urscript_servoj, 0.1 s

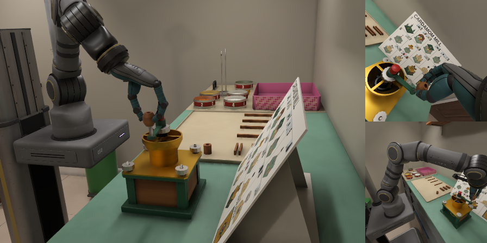R joints 31 23 -21 83 45 58 -68, 465 -302 1033, 2 3 -100, 100 1 2, 18, tips 14 24 104, 20 54 105, 6 55 105. Torso joints 511. Base. Camera 710 -876 1203, -28 92 -29, 96 27 -6
servoj([0.5405, 0.3985, -0.3712, 1.4438, 0.7863, 1.0124, -1.1871])
rq_move(198)
set_thumb([0.014, 0.024, 0.104])
set_index([0.020, 0.054, 0.105])
set_middle([0.006, 0.055, 0.105])
set_torso([0.511])
set_base([0.000, 0.000, 0.0000])

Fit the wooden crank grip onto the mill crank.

servoj([0.5404, 0.4020, -0.3668, 1.4588, 0.7936, 0.9962, -1.1995])
rq_move(245)
set_thumb([0.015, 0.034, 0.101])
set_index([0.019, 0.048, 0.103])
set_middle([0.005, 0.050, 0.103])
set_base([0.000, 0.000, 0.0004])
